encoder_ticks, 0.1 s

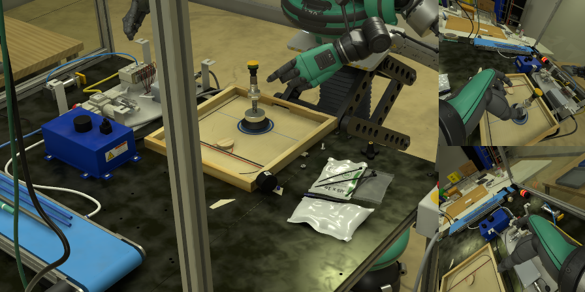R joints 8 67 25 144 -125 73 -68, 494 -247 999, 53 64 -56, 70 -70 -14, 96, tips 15 -12 123, 21 106 124, 4 106 125, -13 107 122, -28 104 102. L joints 22 57 4 132 86 -59 53, 470 138 962, -6 -82 -57, -100 7 -1, 40, tips 15 -9 124, 15 -84 125, 6 -44 74, -10 -40 66, -22 -39 59. Torso joints 150. Camera 1630 998 1672, -63 -58 -53, -65 76 -6
2143,2813,2335,3686,622,2880,1278,96,15,-12,123,21,106,124,4,106,125,-13,107,122,-28,104,102,2298,2693,2096,3545,3025,1381,2648,40,15,-9,124,15,-84,125,6,-44,74,-10,-40,66,-22,-39,59,150

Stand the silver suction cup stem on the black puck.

done
